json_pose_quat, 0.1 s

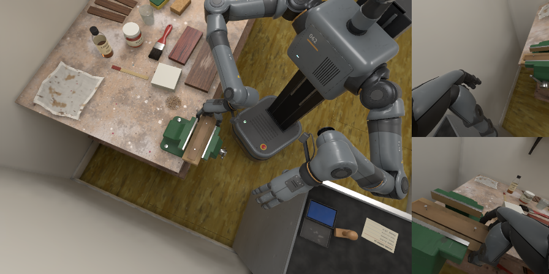R 557 -75 961, 27 18 -94, 53 -85 -1, 42, tips 17 8 124, 27 87 125, 6 45 64, -14 43 56. L 547 262 1142, 0 0 -100, -100 0 0, 96, tips 17 13 122, 29 -106 123, 6 -107 125, -18 -107 121. Camera 774 172 1853, -19 -21 -96, -83 55 4
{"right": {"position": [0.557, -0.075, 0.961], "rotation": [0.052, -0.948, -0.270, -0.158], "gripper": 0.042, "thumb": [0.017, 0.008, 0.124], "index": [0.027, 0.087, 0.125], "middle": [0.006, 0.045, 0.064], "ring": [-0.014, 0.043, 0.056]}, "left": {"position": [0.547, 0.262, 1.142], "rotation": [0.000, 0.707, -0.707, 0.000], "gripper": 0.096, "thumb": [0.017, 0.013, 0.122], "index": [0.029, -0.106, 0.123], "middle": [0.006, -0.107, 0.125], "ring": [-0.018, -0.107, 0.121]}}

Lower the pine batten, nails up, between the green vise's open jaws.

{"right": {"gripper": 0.027, "thumb": [0.018, 0.020, 0.123], "index": [0.026, 0.075, 0.124], "middle": [0.006, 0.045, 0.063], "ring": [-0.013, 0.043, 0.056]}, "left": {"position": [0.548, 0.255, 1.137], "rotation": [0.010, 0.709, -0.705, 0.019]}}
